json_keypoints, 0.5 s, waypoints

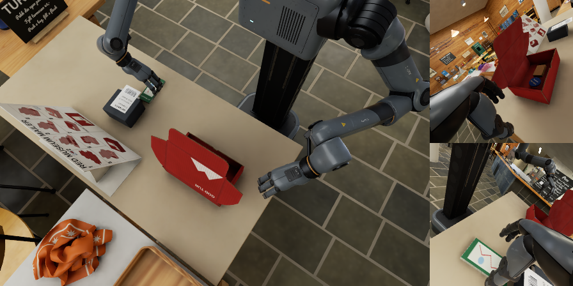R 383 -398 866, -1 0 -100, -13 99 0, 86, tips 16 -5 124, 28 98 125, 6 98 125, -17 98 121. L 464 255 974, 15 -10 -98, -84 51 -18, 54, tips 17 -12 124, 27 -82 125, 6 -82 124, -16 -82 121. Base. Camera 700 246 1821, -26 -24 -93, -61 79 -4
{"right": {"points": [384.0, -398.2, 985.7, 389.8, -450.7, 865.5, 375.6, -345.3, 865.9], "thumb": [16.4, -5.1, 123.8], "index": [28.3, 97.9, 124.9], "middle": [5.6, 97.7, 124.8], "ring": [-17.2, 98.2, 121.2]}, "left": {"points": [445.7, 267.2, 1092.0, 432.4, 274.3, 967.3, 494.7, 236.6, 980.5], "thumb": [16.7, -11.6, 123.6], "index": [26.8, -82.0, 124.7], "middle": [5.6, -82.1, 124.5], "ring": [-15.7, -82.2, 121.2]}, "base": [0.0, 0.0, 0.000]}

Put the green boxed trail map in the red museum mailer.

{"right": {"points": [383.4, -397.8, 935.5, 388.5, -450.3, 815.3, 375.3, -344.6, 815.7], "thumb": [16.5, -5.0, 123.8], "index": [28.0, 98.1, 124.9], "middle": [5.6, 97.8, 124.8], "ring": [-17.0, 98.4, 121.1]}, "left": {"points": [446.0, 266.8, 1091.9, 432.7, 274.0, 967.3, 494.9, 236.2, 980.4], "thumb": [16.8, -11.0, 123.6], "index": [26.6, -82.2, 124.6], "middle": [5.6, -82.6, 124.5], "ring": [-16.2, -82.0, 121.2]}}
